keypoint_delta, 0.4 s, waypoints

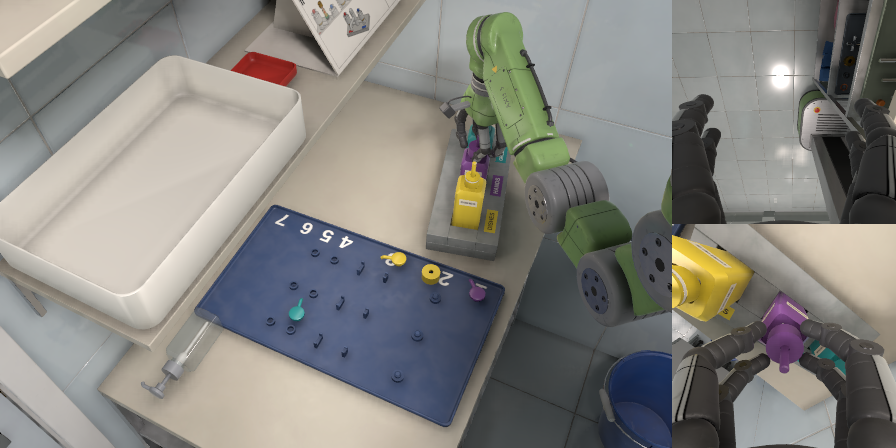R 226 878 912, 0 100 0, -36 0 93, 31, tips 18 -23 147, 18 23 147, -18 23 146, -18 -23 146. L -259 910 109, 0 100 0, 51 0 86, 126, tips 18 74 147, 18 -74 147, -18 -74 147, -18 74 147. Base. Camera 1873, -5 77 64, 100 7 0

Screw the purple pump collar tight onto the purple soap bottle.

R500500501532500526466500471t500500500m500501500r500500500 L500500500500500500500500500 B500500500
